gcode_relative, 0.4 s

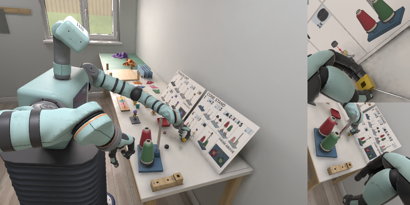R 331 -336 312, 0 0 -100, 69 72 0, 18, tips 13 18 104, 13 61 105, 5 37 62. L 644 139 22, 0 0 -100, -88 -48 0, 21, tips 12 -23 104, 20 -55 105, 5 -57 105. Base. Camera 376 -724 701, 7 89 -46, 100 -3 8

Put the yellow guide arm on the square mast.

T1 G91 G1 X0.0 Y0.0 Z0.0 A0.0 B0.0 C0.0 S18.2
T2 G91 G1 X-0.6 Y-1.0 Z71.8 A0.0 B0.0 C0.0 S6.0
